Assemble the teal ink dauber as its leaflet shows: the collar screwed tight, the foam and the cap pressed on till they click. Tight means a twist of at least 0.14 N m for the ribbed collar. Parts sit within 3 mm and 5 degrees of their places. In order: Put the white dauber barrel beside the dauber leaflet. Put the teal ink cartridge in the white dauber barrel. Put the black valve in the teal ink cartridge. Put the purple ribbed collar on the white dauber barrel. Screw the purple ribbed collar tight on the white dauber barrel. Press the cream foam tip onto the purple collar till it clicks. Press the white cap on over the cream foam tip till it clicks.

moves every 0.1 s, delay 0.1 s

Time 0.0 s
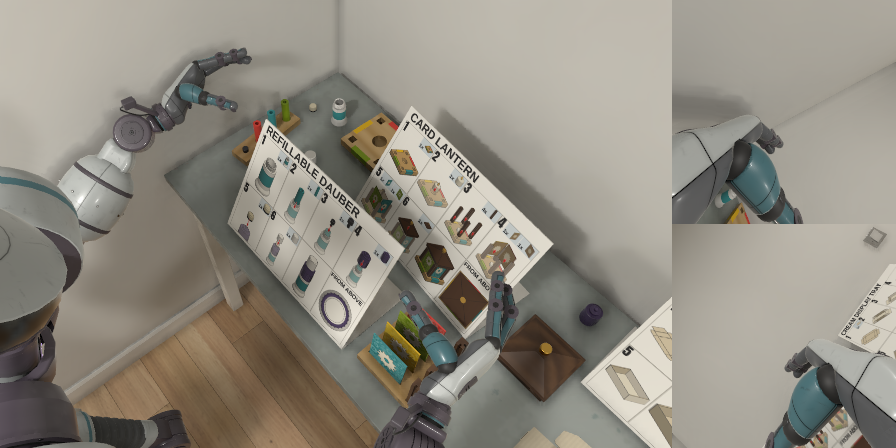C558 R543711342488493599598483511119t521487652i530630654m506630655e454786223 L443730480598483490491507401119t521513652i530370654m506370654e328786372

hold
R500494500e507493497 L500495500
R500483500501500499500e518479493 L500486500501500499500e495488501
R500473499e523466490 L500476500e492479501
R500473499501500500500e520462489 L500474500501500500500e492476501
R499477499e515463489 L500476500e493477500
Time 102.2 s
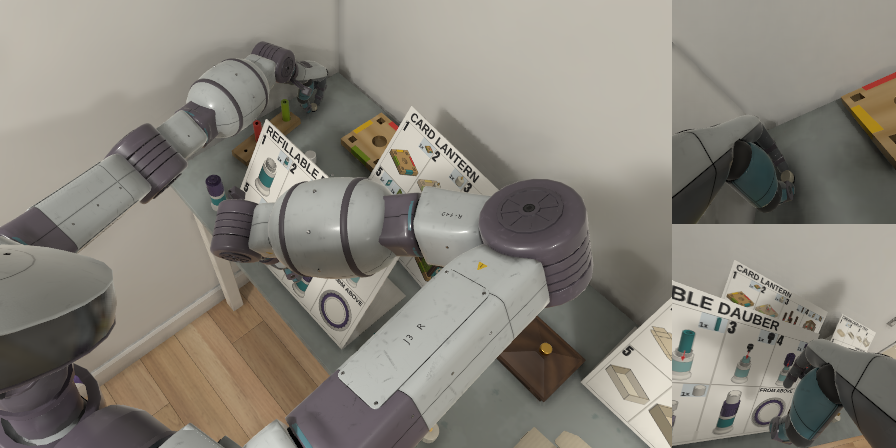C558 R487752375500600500598500519031t521522653i522594654m508554593e554650330 L482798527500600500441500419005t521461653i524425655m509446587e410717413

L500500499
L500491497500500500500m500500496
L499480493
L498471485500499500500m500500497
L498469476500498500500m500499498
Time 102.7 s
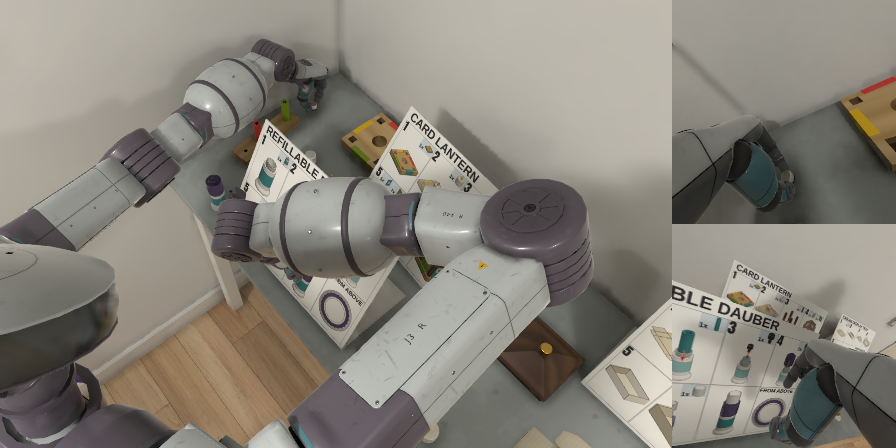C558 R487752375499600500598500519031t521522653i522594654m508554593e554650330 L482794526500600500442500419005t521461653i524425655m509446581e404721412

L497467468500496500500e458520494
L496464463499495500500
L492465459499495499500
L487471456498494499500
L479481456498491497500
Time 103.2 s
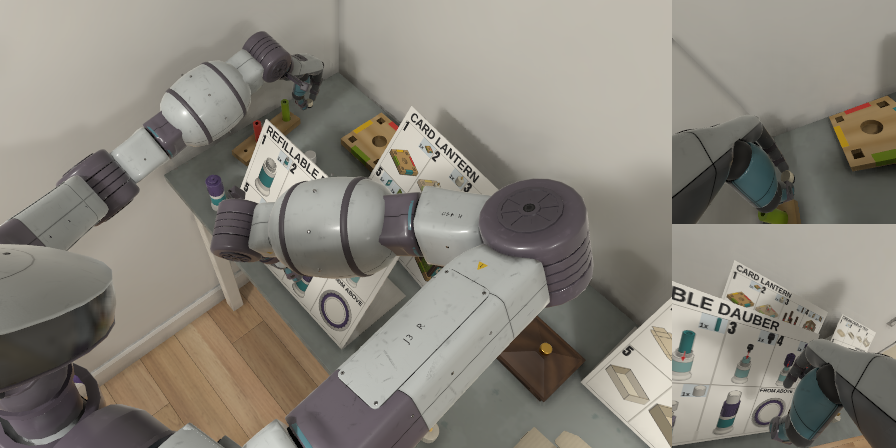C558 R487752375499600500598500519031t521522653i522594654m508554593e554650330 L479774506501600502449502414005t521461653i524425655m509445579e377734407

L474489458499488492500
L469499460499486489500
L467504462499485488500
L466506463499485488500
L465508464499485488500
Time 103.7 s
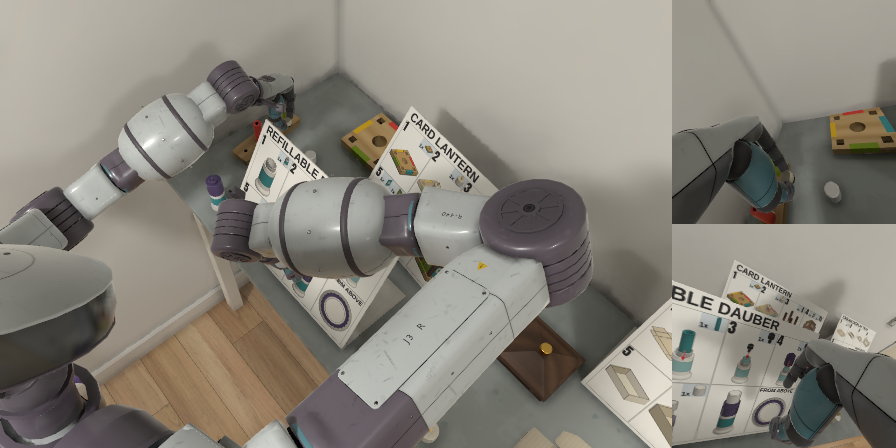C558 R487752375499600500598500519031t521522653i522594654m508554593e554650330 L463771485517598504472509404005t521461653i524425655m509445579e352749391

L466506465499485491500e462518464
L466503465499486494500
L468498467498487501500
L470495468496487510500
L472490471494487514500t503488497m500499499
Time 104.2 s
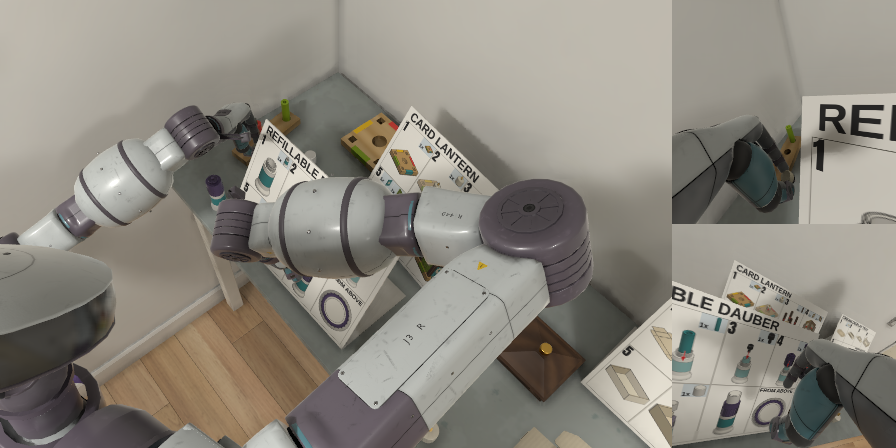C558 R487752375499600500598500519031t521522653i522594654m508554593e554650330 L447772468527596508496510401005t521461653i524425655m509445579e337755377

L473488472494487515500
L474487474495489515500e502494510
L475487476495490513500e500493509
R499500500 L477493480496493509500e495495503
L480502484
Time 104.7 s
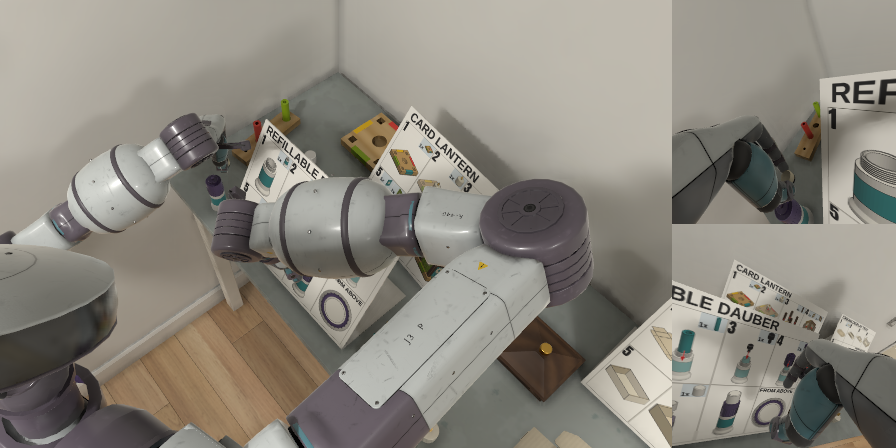C558 R487752375500600500598500519031t521522653i522594654m508554593e554650330 L430764452501600504518504402006t522461653i524425655m509444579e335753378

L486510490
L495511497
L500509500
hold
hold
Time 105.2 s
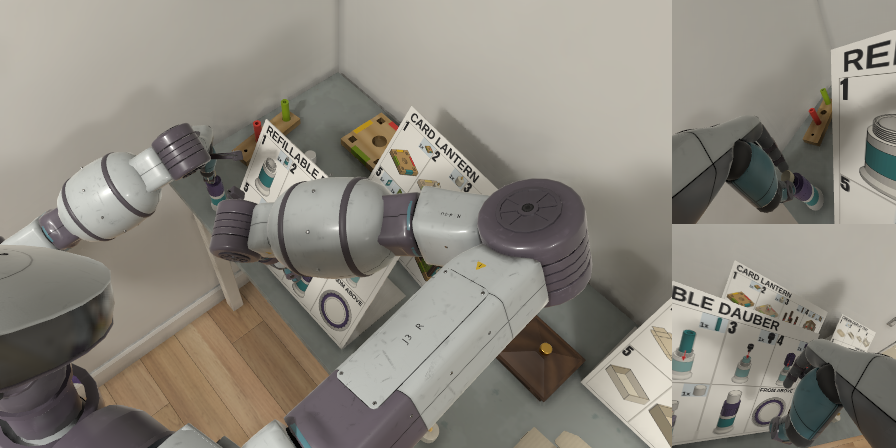C558 R487752375500600500598500519031t521522653i522594654m508554593e554650330 L425769448499600503519503402006t522461653i524425655m509444579e332754375

hold
L499502500
L499503500
L499503500
L500503500
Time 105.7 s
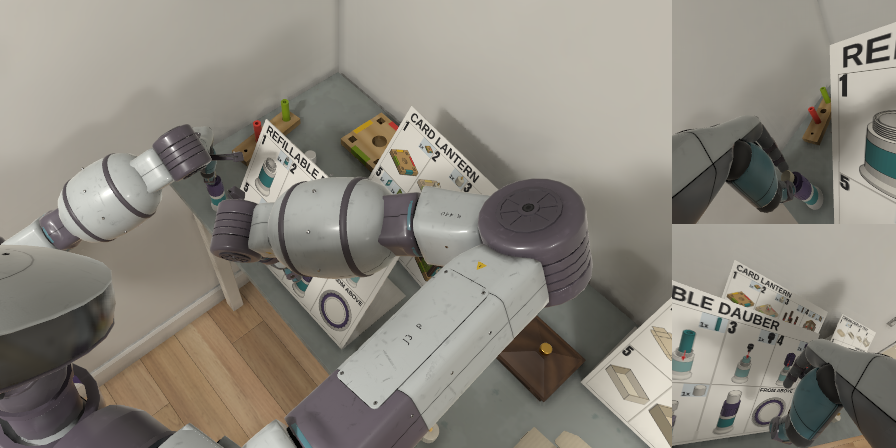C558 R487752375500600500598500519031t521522653i522594654m508554593e554650330 L425769448498600502519503402006t522461653i524425655m509444579e331754375

L500504500
L500504500
L500504500
L500504500
L500503500
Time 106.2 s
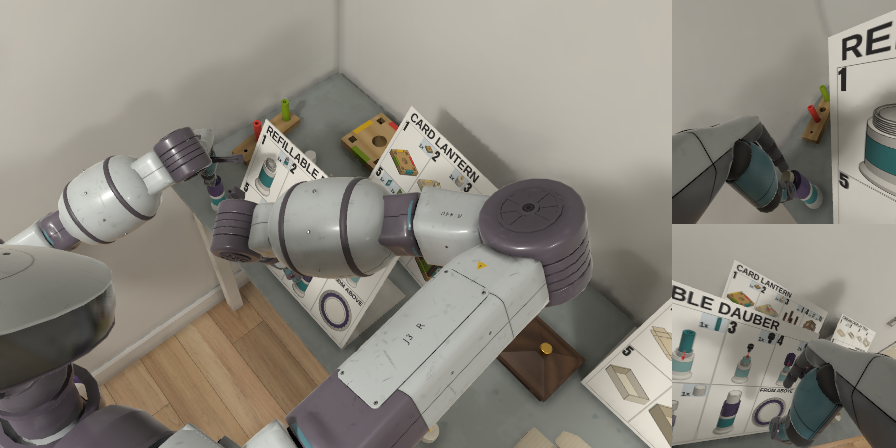C558 R487752375500600500598500519031t521522653i522594654m508554593e554650330 L425771448498600503519503402006t522461653i524425655m509444579e331754374

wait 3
L500501500t501491498i501509498
Lt500497499i500503499
Lt500501500i500500499
Li500499500
Lt500501500
Li500499500
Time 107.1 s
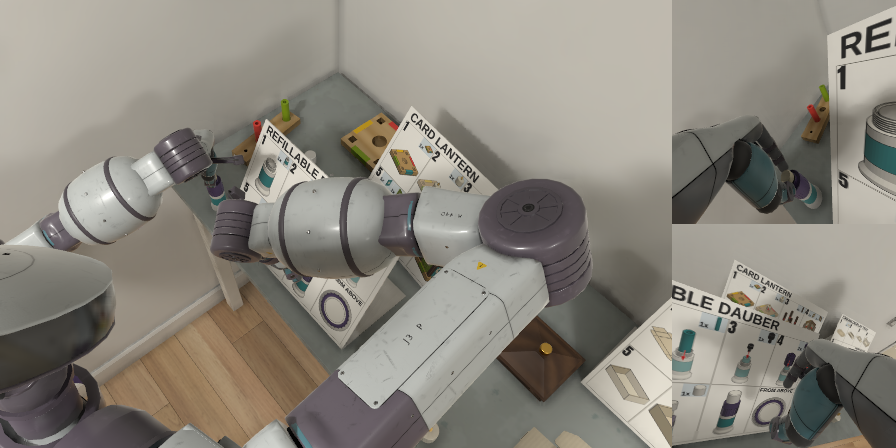C558 R487752375500600500598500519031t521522653i522594654m508554593e554650330 L425772448498600503519503402008t522462653i524424655m509444579e331754374

Lt500503500i499498500
Lt500508500i499492499m500502503
Lt500508500i499491500m500501504
Lt500505500m500501509
Lt500501500m500501509
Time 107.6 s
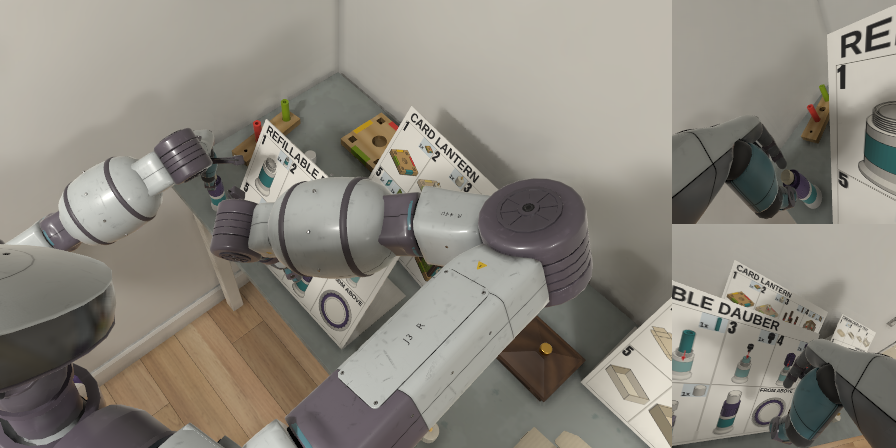C558 R487752375500600500598500519031t521522653i522594654m508554593e554650330 L425772448498600503519503402020t521470653i522414655m509445584e331754374

Lm500500508
L500498500m500501504
L501489499m500500503
L503480500500501500500
L512481503499503498500
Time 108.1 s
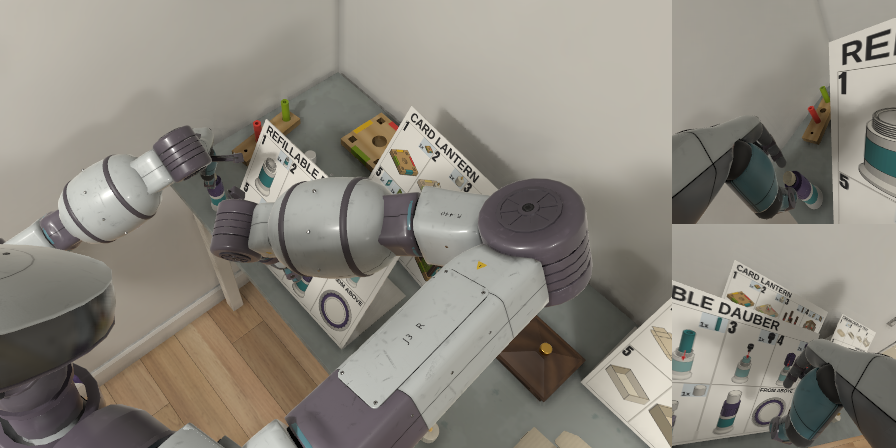C558 R487752375500600500598500519031t521522653i522594654m508554593e554650330 L425769448499600503519503402020t522470653i522413655m509447592e331754375

L519489508498506495500t500502501i500498500
L518498517498509491500t500505501i499496500e502498504
L514505524497511487500t500504500e493498499
L512508525497512485500
L514510524497513485500
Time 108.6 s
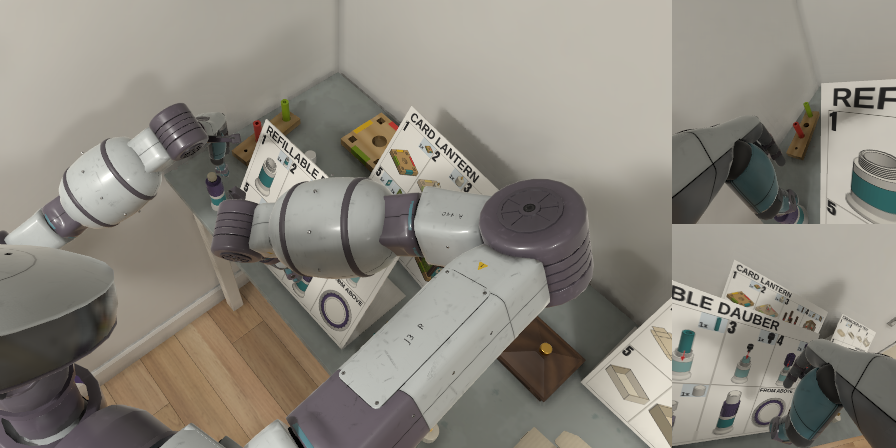C558 R487752375499600500598500519031t521522653i522594654m508554593e554650330 L434766455513599497504496400026t521474653i522410655m509446593e334753378

L519511523498514486500
L524513523498515487500
L529515523498516489500
L532516523499517491500
L534516522499517492500
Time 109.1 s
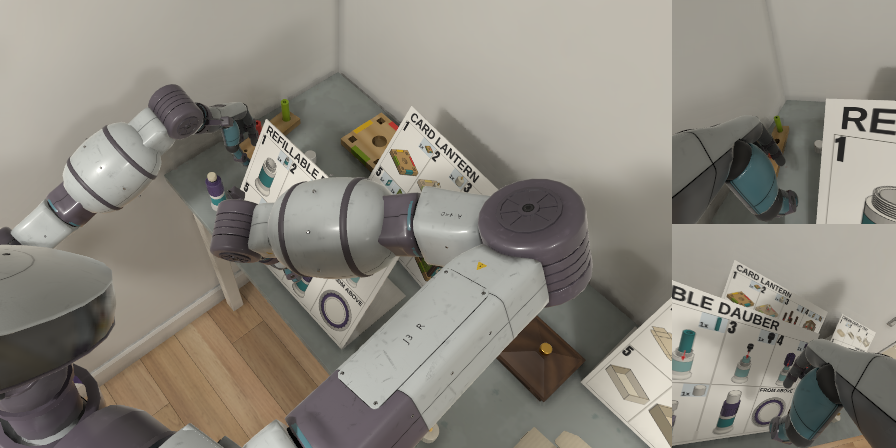C558 R487752375500600500598500519031t521522653i522594654m508554593e554650330 L450773468531593483471493405027t521475653i522410655m509446593e339752382

L534516521499517492500
L535516520499517492500
L535516520499517492500
L534515520499516492500
L532515518499514492500
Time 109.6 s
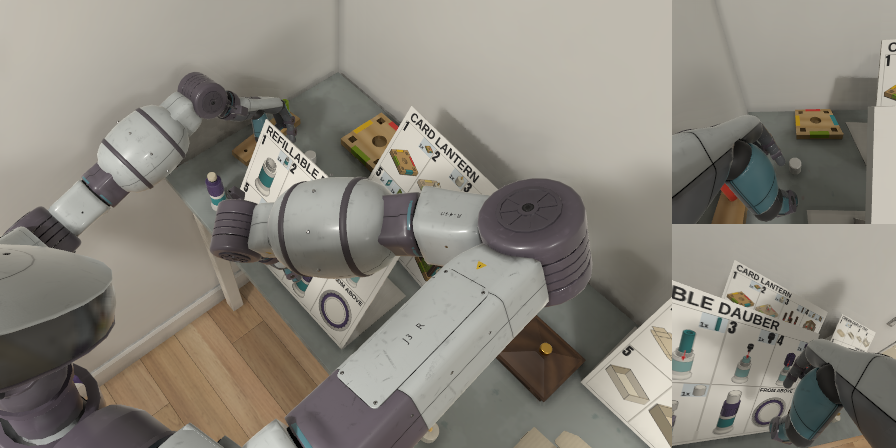C558 R487752375500600500598500519031t521522653i522594654m508554593e554650330 L469781478536588469441496419027t521475653i522410655m509446593e357749392

L528516515500510493500
L521516512500507495500
L511515507
L503512503
L500508500
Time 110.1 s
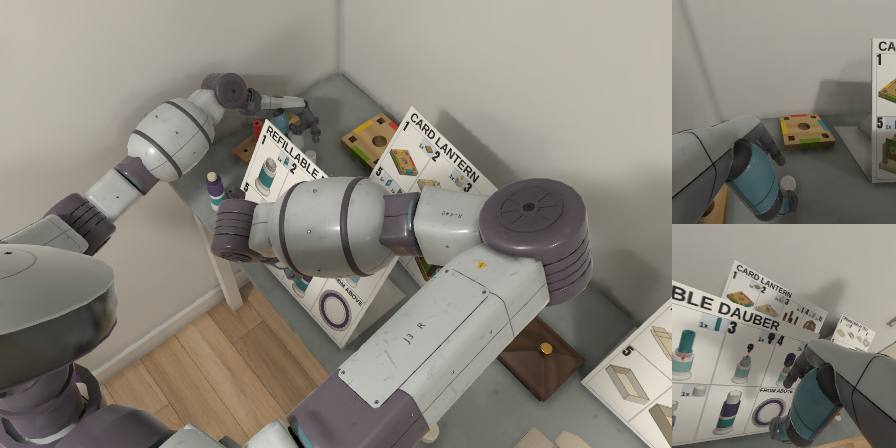C558 R487752375500600500598500519031t521522653i522594654m508554593e554650330 L479788483538585463432499427027t521475653i522410655m509446593e369748396

L499503499500500500500
hold
L500501500
L501502500
L504509500
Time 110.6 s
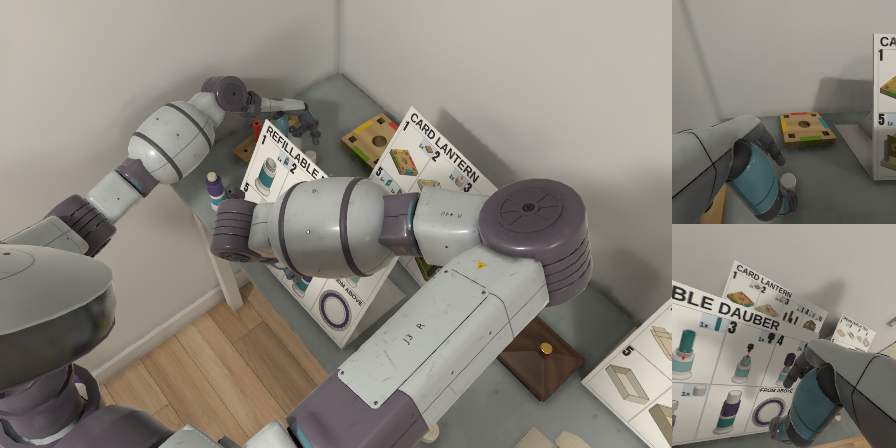C558 R487752375500600500598500519031t521522653i522594654m508554593e554650330 L478790483538585463432499427027t521475653i522410655m509446593e370748395

L506516500500499499500
L505517499
L502514500
L500507500
hold
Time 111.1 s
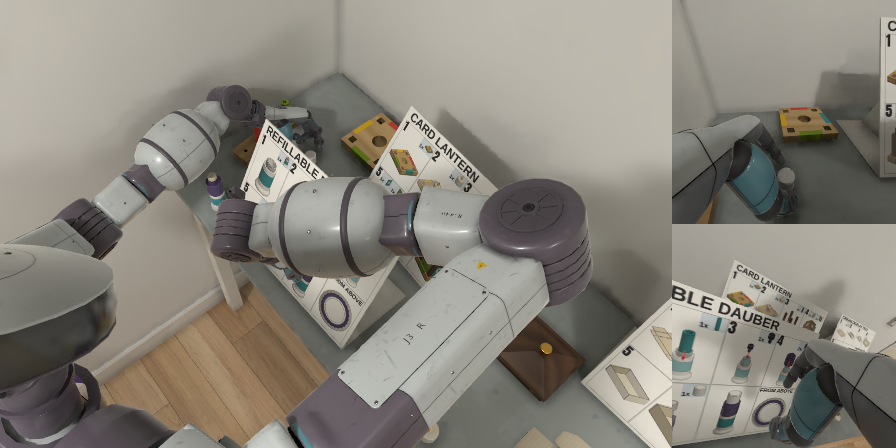C558 R487752375500600500598500519031t521522653i522594654m508554593e554650330 L480797483539584464432500426027t521475653i522410655m509446593e372750394

hold
Lt500498500i500503500
Lt500494500i501506500
hold
Lt500496500i501506500
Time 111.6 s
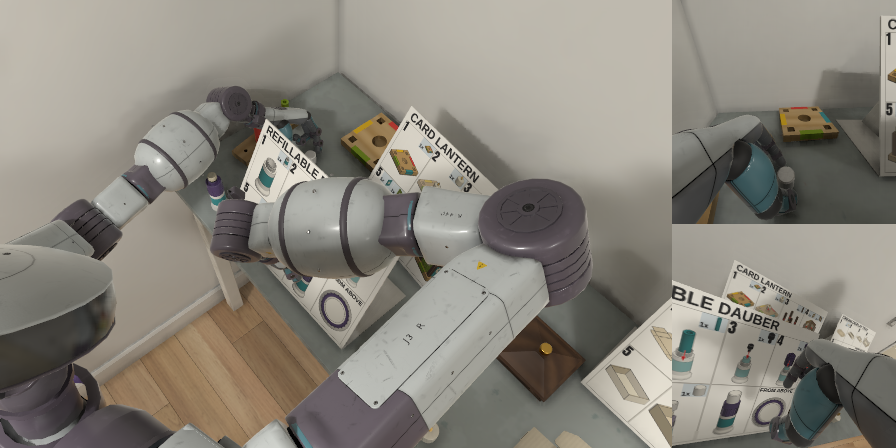C558 R487752375500600500598500519031t521522653i522594654m508554593e554650330 L480797483539585464432500426021t521471653i522414655m509446593e372750394

Lt500496500i501505500
Li501505500
Lt500496500i500505500
Lt499500500i500501500
Lt501489497i502512496m500500498
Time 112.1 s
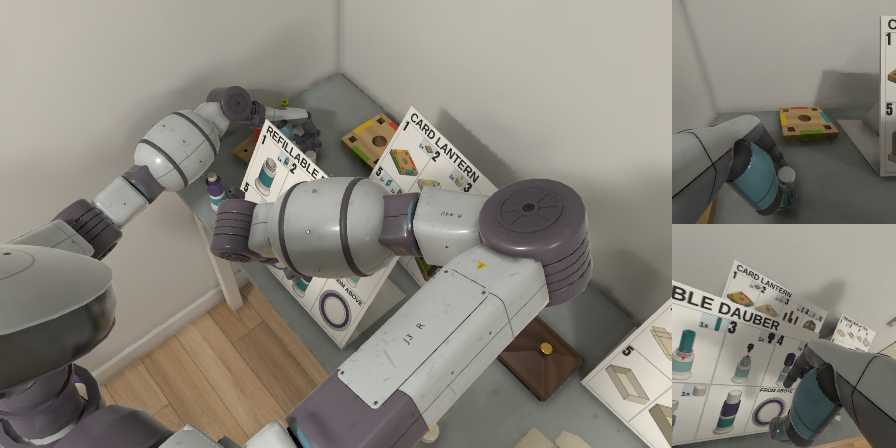C558 R487752375500600500598500519031t521522653i522594654m508554593e554650330 L480797483539585464432500426014t522467653i523420655m509446593e372750394

Lt502477493i504523492m500500496
Lt504468489i505530488
Lm500500496
Li505530488m500500496
Lm500500496
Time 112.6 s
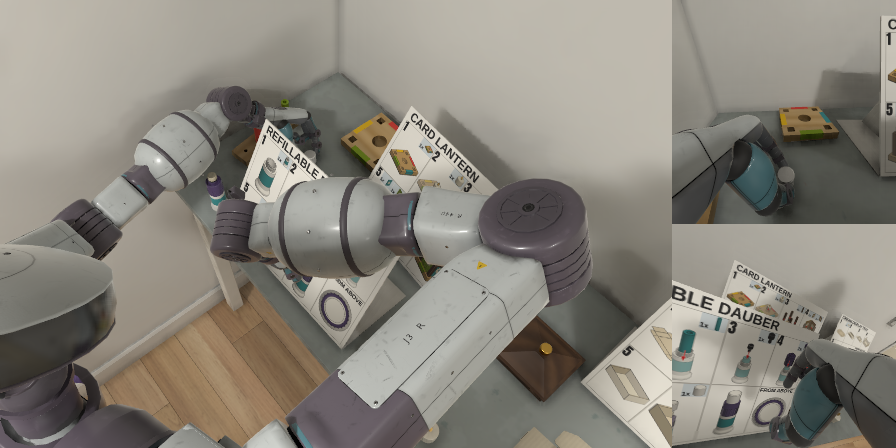C558 R487752375500600500598500519031t521522653i522594654m508554593e554650330 L480797483539585464432500426010t520464652i529422655m509446587e372750394

Lm500500496
L500499500t510474491i492527488m500500496
L498491499t513479494i489524490m500500496
L494482496500498500500t515482495i493522491m500500497
L483477489500493501500t513481495i502518494m500499497
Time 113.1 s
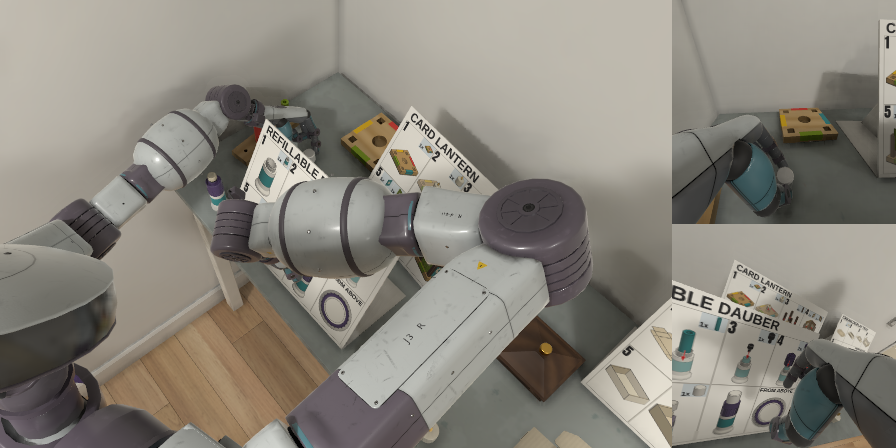C558 R487752375499600500598500519031t521522653i522594654m508554593e554650330 L479793482540585464434500425011t522465653i523422654m509446581e370750393

L471477480499487501500t506483496i502514496
L462477475498484501500t501485497i501512497m500498499
L460477473498483501500
L459477473498482501500t499485496i502514496
L460478472498482501500t500487497i502514496
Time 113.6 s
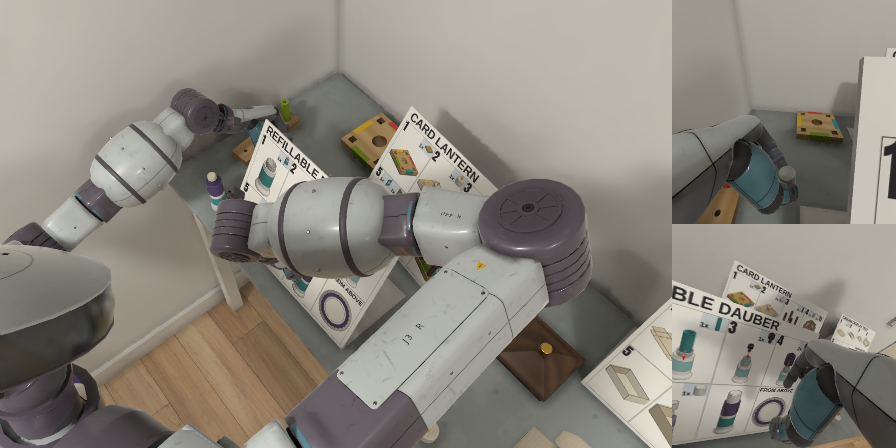C558 R487752375499600500598500519031t521522653i522594654m508554593e554650330 L462782472546585475455497411012t526465653i523421655m509444579e349754383

L460477473497482501500t500489497i502512496
L460477473497482502500
L460477473498483502500t500489497
L460478473498483502500t500484496i502515496
L463480476498484502500t501478494i503520494
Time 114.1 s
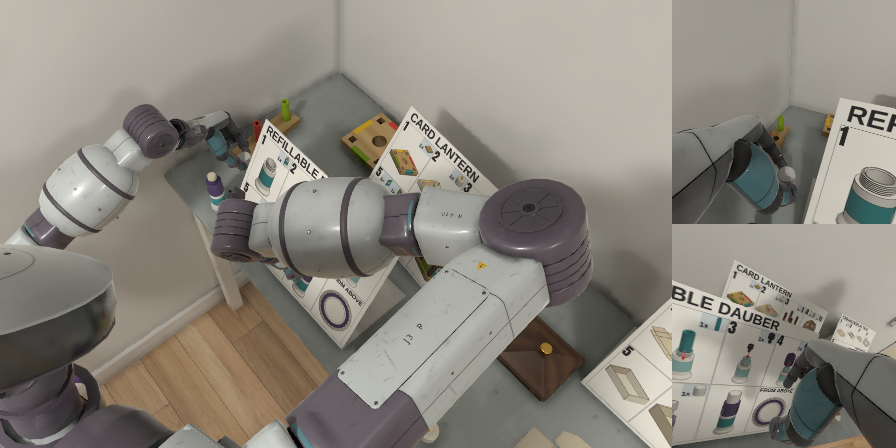C558 R487752375499600500598500519031t521522653i522594654m508554593e554650330 L438768457551586491492494401013t524466653i523421654m509444579e325758364

L468483478498486502500t502477493i504522493
L473488482498492501500t502477493i504523492
L478494486498497501500t502479494i504522493
L486502492t502480494i503521493
L495509497
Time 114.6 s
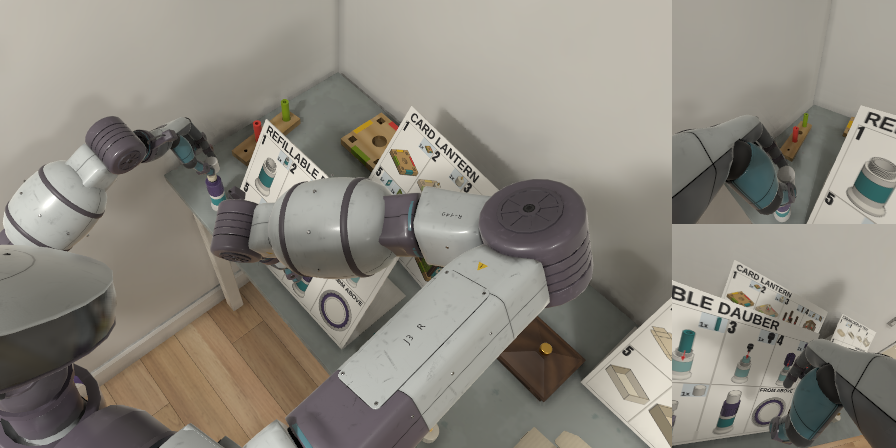C558 R487752375499600500598500519031t521522653i522594654m508554593e554650330 L425762449551586496506492401012t523465653i524421655m509444579e318758355

L499507500t501481495i502519494
L500503500t501482495
hold
Lt502483495i503518494
L500501500501500500500i503518495
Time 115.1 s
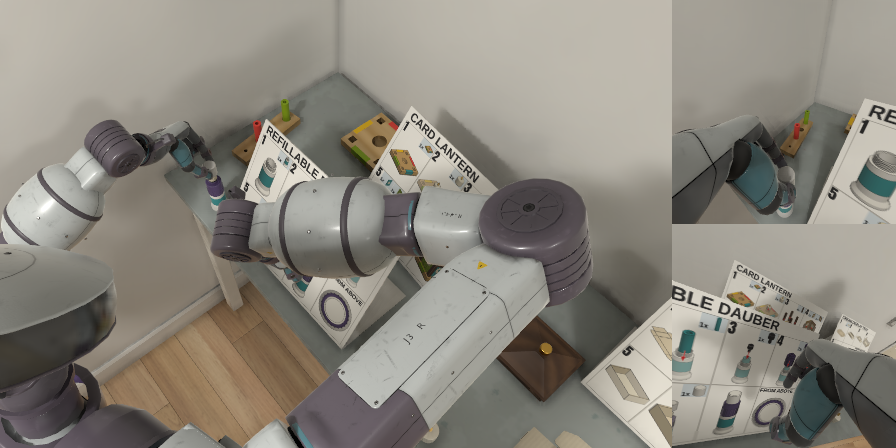C558 R487752375500600500598500519031t521522653i522594654m508554593e554650330 L424764448550586495506491401012t523465653i523421655m509444579e317758353

L500503500506499502500
L500506498511499503500
L501506498508500502500t501483496
L501505499t502481494i503521493
L500504501t503473491i505528489
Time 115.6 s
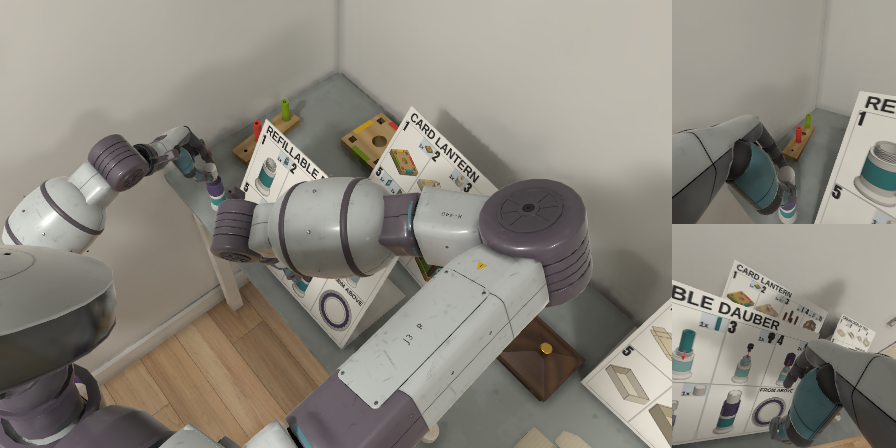C558 R487752375500600500598500519031t521522653i522594654m508554593e554650330 L424766448548588505506502400012t522465653i523421655m509444579e316760349

L500505500
L500507500t503471491i505529489
L500509500t504470490i504531488
L500511500t505469490
L500511500t506471490i500530488
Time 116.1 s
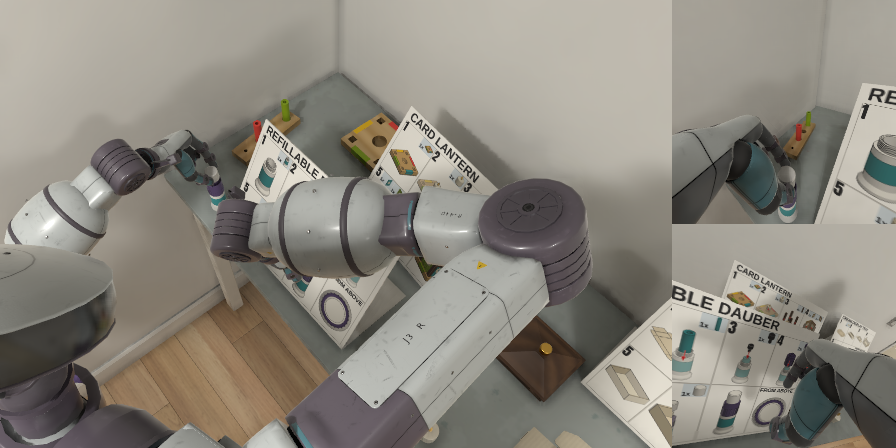C558 R487752375500600500598500519031t521522653i522594654m508554593e554650330 L424771448548588505506502400009t518463653i534424655m509444579e316761347

L500511500501500500500t509473491i495527488
L500511500t511476492i494526489
Lt511477493i496525490
Lt509477493
L500508500t506474492
